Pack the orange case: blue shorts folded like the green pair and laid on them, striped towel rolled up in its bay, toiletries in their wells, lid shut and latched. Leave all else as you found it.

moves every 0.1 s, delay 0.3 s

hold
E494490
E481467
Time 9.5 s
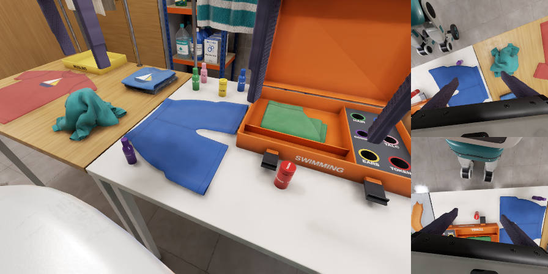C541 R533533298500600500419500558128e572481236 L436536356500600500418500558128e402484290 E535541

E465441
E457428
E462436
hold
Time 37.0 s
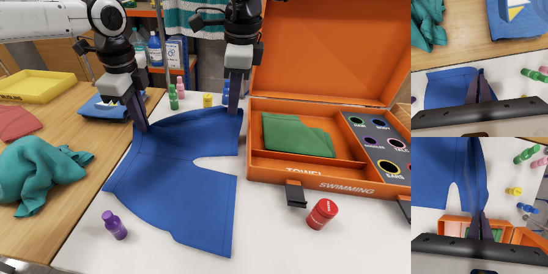C542 R519569353502599510517489598004e572495293 L459582350502599510518490598005e411509285 E495542

R494489466502500499500 L497494485503500499500
R494492465502500499500 L497496484503500499500
R493495464503500500500e504484482 L497498484503500499500e487493487
R492498464503500500500e502484482 L496499484503500500500
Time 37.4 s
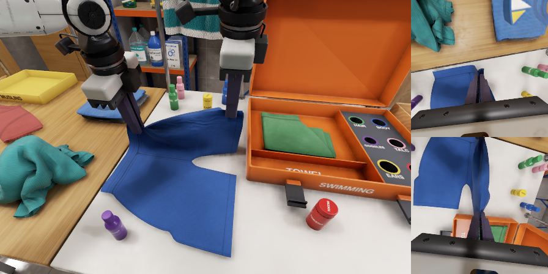C542 R516562338503599516517484597004e575486286 L457578343503599516518484597005e404507280 E495542

R493501464503500499500e500486484 L496499483503500500500
R493504465502500499500e498488486 L496501484503500499500
R493506466502500499500 L497502485503500499500
R494508468503500499500 L497504486503500500500
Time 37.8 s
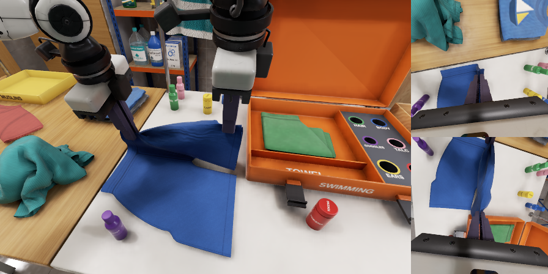C542 R513560324503598520517479596004e577479278 L456577337504598520518479596005e398504274 E495542

R494511470503500500500 L497505486503500500500
R495513472502500500500 L496506488503499500500
R496515474502500499500 L496507489503499500500
R496516478502500499500 L497507490502500499500
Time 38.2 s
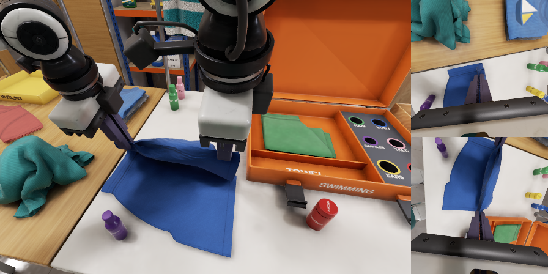C542 R510563308505597525517474595004e575474272 L455578330505597525518474595005e392504268 E495542

R497517481502499499500 L498507492503500500500
R498518484502499499500 L498508494503500500500
R498519486502500500500e486501504 L498508495503500500500
R498519489502500500500e486502506 L497509496502499500500
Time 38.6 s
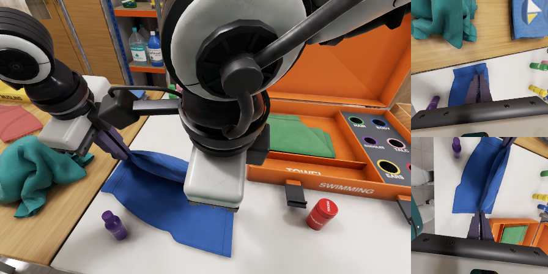C542 R507570296506595530517469594004e570471269 L453581324506595530517470594005e387505264 E495542

R499519491502500499500e483501501 L498509498502499500500
R500518493502500499500 L499508499503500500500
R500517496502500499500 L499507499
R500517497 L498507500502499500500
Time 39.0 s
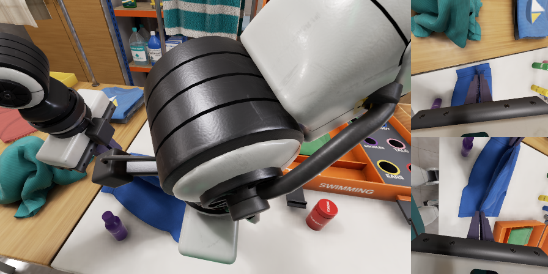C542 R506579291506594534517466592004e564471269 L453585321506594533517466593005e385507263 E495542

R501517498501500500500 L498507501502499500500
R501510499 L499504501
R501503500
L499500502
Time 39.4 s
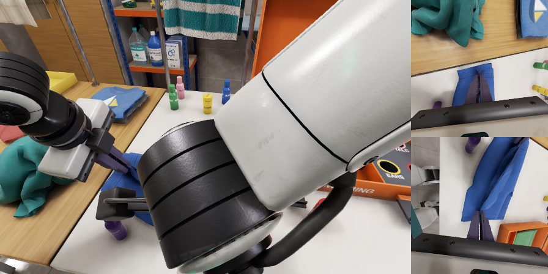C542 R506586289506593536516463591004e556471268 L453588321507593536517463592005e384508262 E495542

hold
R501498501 L499499503
R503488510498500499500 L500494506499500500500
R505477519496500500500 L501489510497500501500
R505473524496500500500 L502487513496500501500
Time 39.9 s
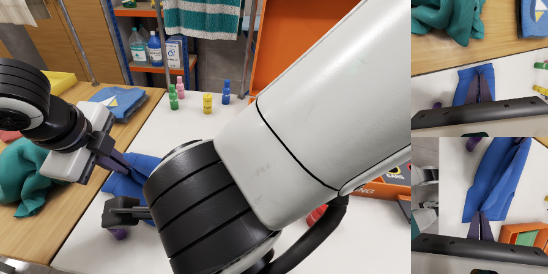C542 R506587289506593537517462591004e554471268 L453588321507593536517463591005e384509262 E495542

R505473525497500500500 L503487513497500501500e511490507
R505474524497500500500 L502489511497500501500
R506476524496500500500 L503490511497499501500
R506478525496500500500 L503492511496499501500
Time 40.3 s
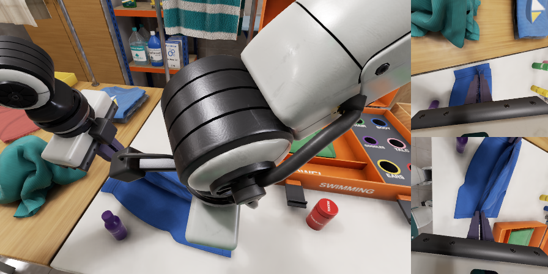C542 R507579296505594533517467593004e565472271 L453585324507594532517467593005e386507264 E495542

R505479526497500500500 L502493512496500501500
R505480529498500501500e508505504 L502493513
R506480531498500501500 L503493514498500500500
R507481532498500500500 L503494514497500500500
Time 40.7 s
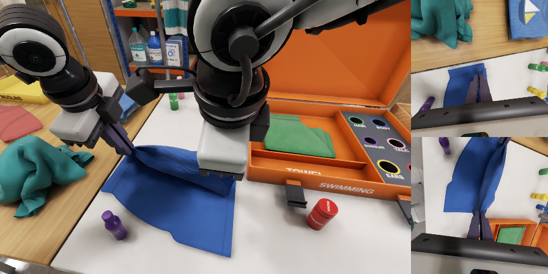C542 R510570305505596527517472595004e575476275 L455581328505596528517471594005e391504268 E495542

R507483531 L502496515498500501500
R505486525499500500500 L501497512499500501500
R504491517499500500500 L501497507499500500500
R502496507 L500500501500500500500
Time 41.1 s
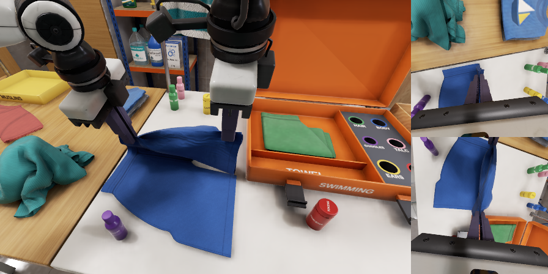C542 R513560320504597522517477596004e578479278 L456577335505597523517477596005e395504272 E495542

R500500498503500499500 L498502497502500500500
R499502491504500499500 L497502493503500500500
R498503488503501499500 L497502490503499500500
R498504487503501500500 L497503490503499500500
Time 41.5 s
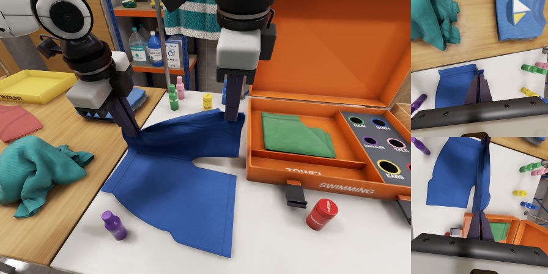C542 R514556328504598520517479596004e578481280 L457576338505598521518478596005e398505274 E495542

R498505485503500500500 L497504490503500500500e493497491
R498507484504500499500e498492490 L498504491503500500500
R497510484504500499500e495491491 L498505492502500500500
R497514483504500499500 L497506493502500500500
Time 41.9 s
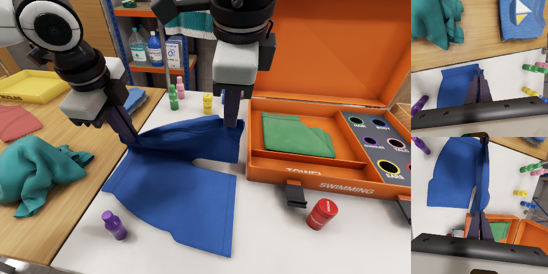C542 R514557324505597525517475595004e579479278 L456577335505597525517474595005e394505271 E495542

R497518482504500499500 L498506493503500500500
R497520480504500499500 L498507493503500499500
R497521480504500499500 L498507493503500499500
R496520481504500500500 L498507493503500500500
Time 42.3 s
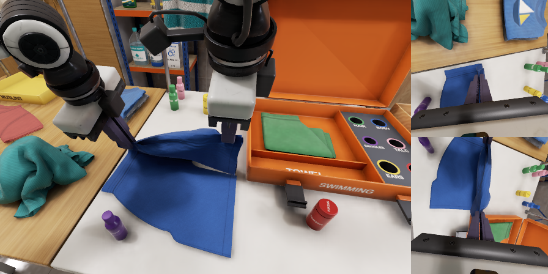C542 R512562317506595532517468593004e577476274 L455579331505595529517470594005e391504268 E495542

R497519481504500500500 L499507494503500500500
R497518481504500500500 L499507494502500499500
R497518482e480494493 L499507493502500499500
R497517483502499499500e479495493 L499506492
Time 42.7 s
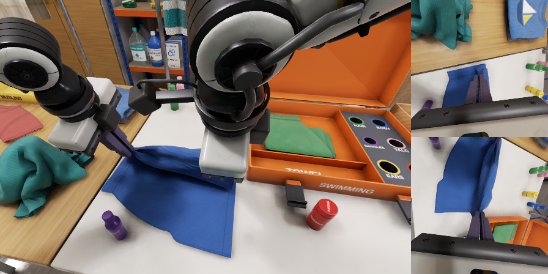C542 R511571308507592538516461591004e571473272 L454582328506594534517465592005e388506265 E495542

R497517483e479497495 L499506493502500500500
R497517482502500500500e478498495 L498506493
R497516483502500500500 L498506493502500500500
R498516483502500499500e479503501 L498506493
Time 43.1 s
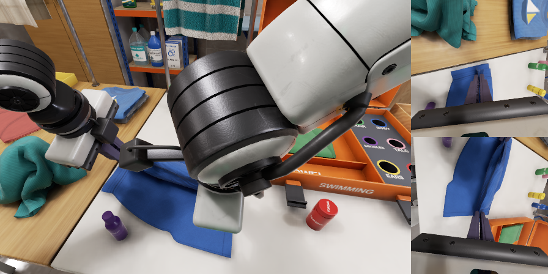C542 R509579300508590542516457589004e562471269 L454586325507593537517463591005e385507263 E495542

R498515484e482507507 L499506494501499500500
R499509490501500500500e489505506 L499504497501499500500
Re497502503
hold
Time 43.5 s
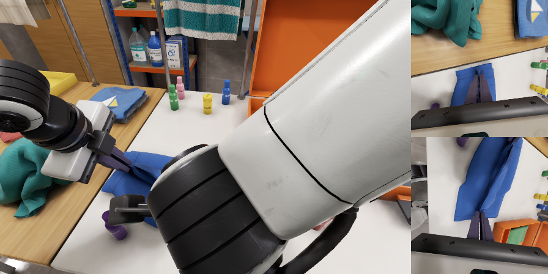C542 R508585294508589545516454588004e552470267 L453588322507592539517460590005e384508262 E495542

hold
R501500499497500500510 L498499501499500501510
R501499499494500500522 L498498500497500501521
R501499499493500500500 L499498500496499501500
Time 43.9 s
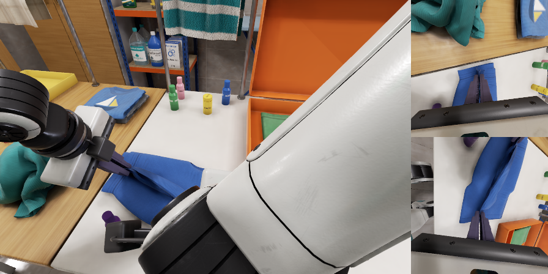C542 R507589290508588547516453587004e550472269 L453589320508591540516460590005e383509261 E495542

R500499499493500501522 L500498500496500501534
R499499499493500501500 L500498499496500501500
R499498499493500501513 L500498498495500501515
R500498499493501501500 L500498498495500501500
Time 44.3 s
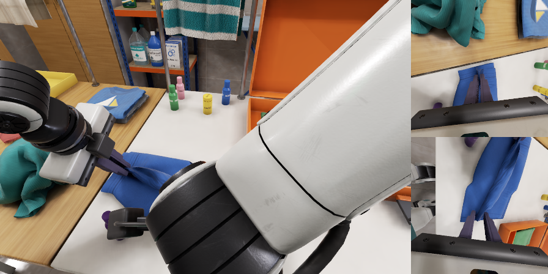C542 R508588290507591542516458589025e554473272 L453589320507593537517463591006e384508262 E495542

R500499499494500501500 L500498499496500501500
R500500499496500501500
hold
hold
